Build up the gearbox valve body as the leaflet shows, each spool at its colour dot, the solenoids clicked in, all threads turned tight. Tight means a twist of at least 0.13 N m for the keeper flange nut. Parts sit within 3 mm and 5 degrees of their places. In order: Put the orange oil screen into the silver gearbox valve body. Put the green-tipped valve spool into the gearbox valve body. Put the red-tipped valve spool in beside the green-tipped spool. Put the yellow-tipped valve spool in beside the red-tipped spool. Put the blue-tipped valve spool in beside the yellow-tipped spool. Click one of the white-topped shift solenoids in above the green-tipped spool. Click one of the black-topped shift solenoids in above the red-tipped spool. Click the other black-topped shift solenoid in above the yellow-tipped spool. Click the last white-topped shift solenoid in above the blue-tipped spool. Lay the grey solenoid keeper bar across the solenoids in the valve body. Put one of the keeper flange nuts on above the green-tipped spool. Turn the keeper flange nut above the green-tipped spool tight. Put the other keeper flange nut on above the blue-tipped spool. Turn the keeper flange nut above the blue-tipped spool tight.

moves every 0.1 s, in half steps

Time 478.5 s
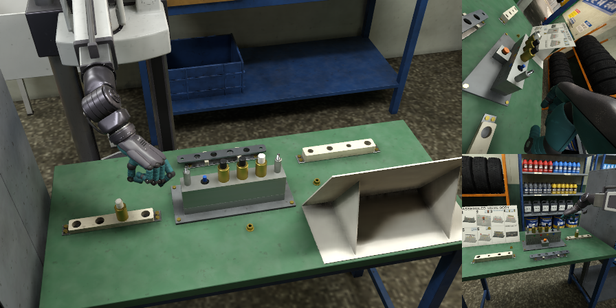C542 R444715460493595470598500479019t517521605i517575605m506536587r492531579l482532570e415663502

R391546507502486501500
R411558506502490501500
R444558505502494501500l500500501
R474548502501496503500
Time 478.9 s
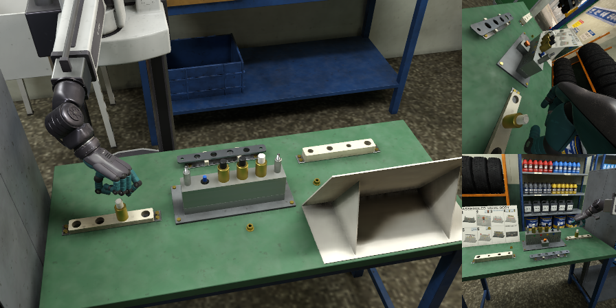C542 R426726462497595470599499487019t517521605i517575605m506536587r492531578l482532570e398672501

R491530500501498503500
hold
hold
hold
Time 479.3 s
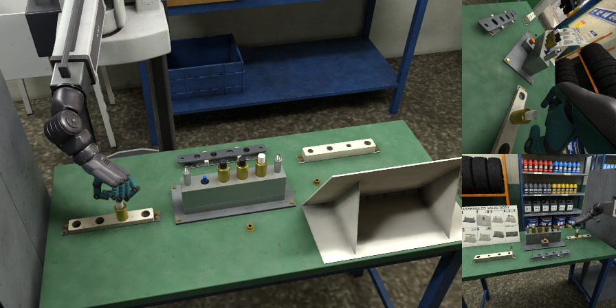C542 R424730462496595470599500488019t517521605i517575605m506536587r492531579l482532571e398675501

hold
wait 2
R503506499t500502499i500497500
R505514498t501505499i501495500
R504520497i501495500
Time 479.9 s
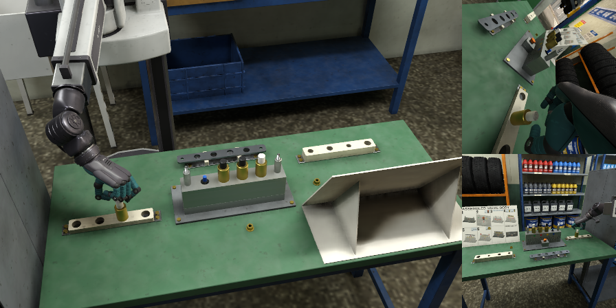C542 R425731462496595470599500488016t517523604i517572606m506536587r492531579l482532571e398676501

R501522498t501504500i501495500
R500518500i500495499
R500510500t500502500i500495499
Rt500502500i501495499
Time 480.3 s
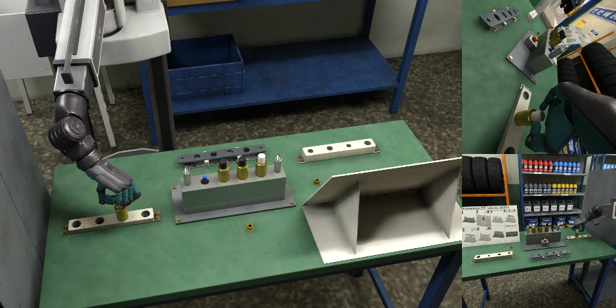C542 R425735462496595470599500488009t518527604i518566605m506536587r492531579l482532571e399679500

R499502497t500503500i501495500
Rt500503500i501495500
Rt500503500i500495499
Rt500503500i500500499
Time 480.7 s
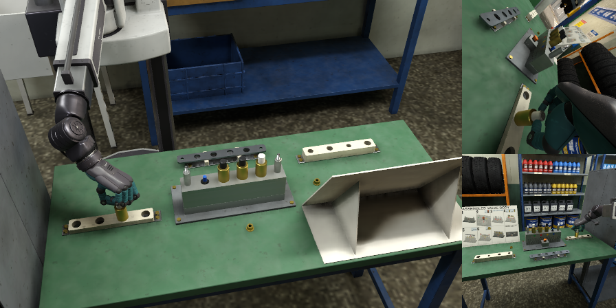C542 R426735462496595470599500488003t518530604i519561605m506536587r492531579l482532571e399680500

Rt500500499i500498499
Rt500502498i501496498m500499498r500499497l501500498
Rt500503498i501493497m500498496r500499496l502499496
Rt500504498i501495497m500498496r500499496
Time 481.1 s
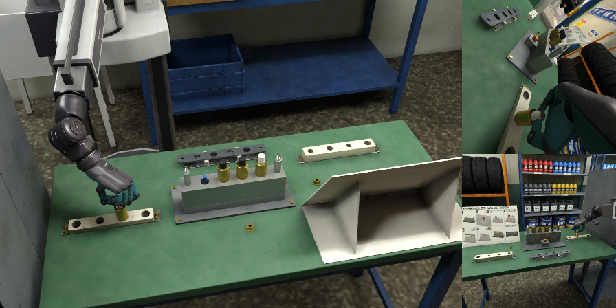C542 R425735462496595470599500488001t518532604i519560604m506535585r492531577l482532569e399680500

Rt500505498i501494497m500498496r500499496l502499496
R500500500m500498496r500499496l501499496
Rm500499496r500499496l501499496
Rt500503498m500499496r500499496l501499496
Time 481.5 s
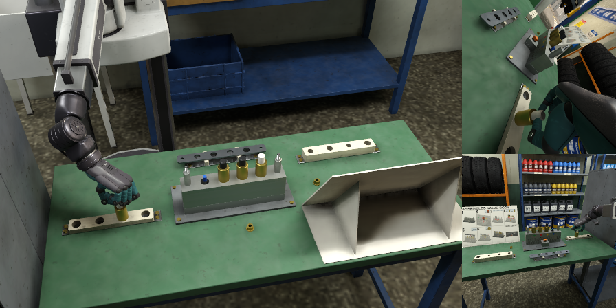C542 R425735462496595470599500488000t518533604i519561605m506533580r492530572l483531563e399680500

Rm500499496r500499496l501500496
Rm501499496r500499496
Rm501499496r500499496l500500498
R499494497m500499496r500499496l500500498
R499480497
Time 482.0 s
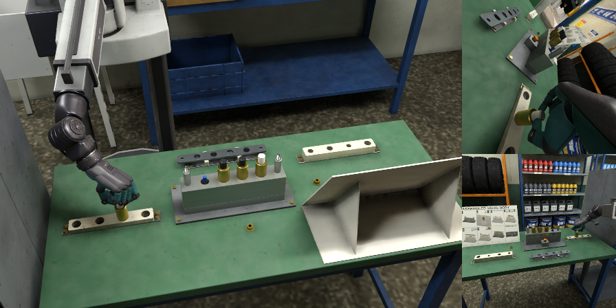C542 R425734462496595470599500488000t518533604i519561605m507532574r492528567l484530558e399679500

R504462500m500500497r500500497l500501499
R510444503500502500500
R526430507500506500500
R551418511500510500500m500501498r499501498
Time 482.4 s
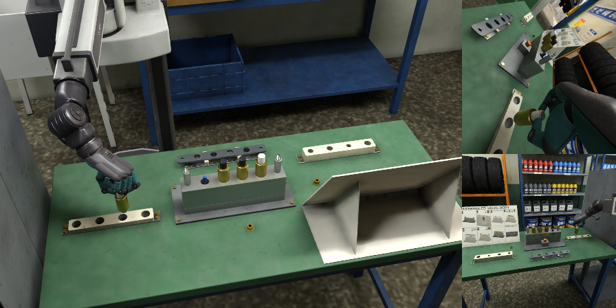C542 R428723463495595470599501486000t518533604i519561605m507532571r492528565l483531557e401670502

R571414514501514498500
R583420518499518497500
R589428519499520497500
R591432520499522497500
